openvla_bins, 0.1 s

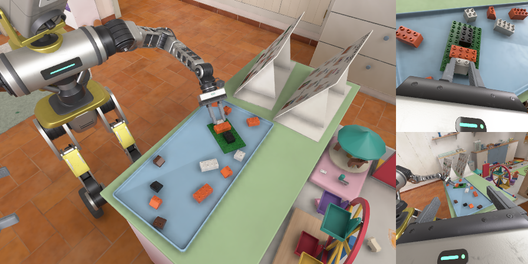R -369 120 466, 81 -32 48, 57 61 -55, 110. L 87 -51 1010, 30 95 7, -92 31 -26, 30. Base. Camera 774, 0 -65 -76

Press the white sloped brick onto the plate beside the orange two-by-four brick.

128 128 128 128 128 128 255 127 130 132 130 127 129 0 128 128 128
